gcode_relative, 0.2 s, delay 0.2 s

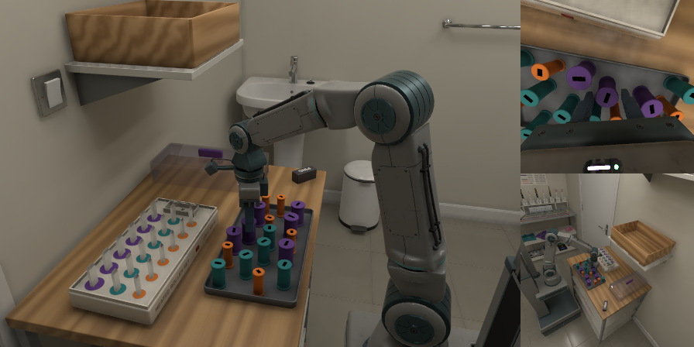R 430 -202 886, 0 0 -100, 27 -96 0, 47. Base. Camera 234 599 1450, 18 -87 -46, -98 -21 1

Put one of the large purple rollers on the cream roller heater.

G91 G1 X0.2 Y0.6 Z-0.4
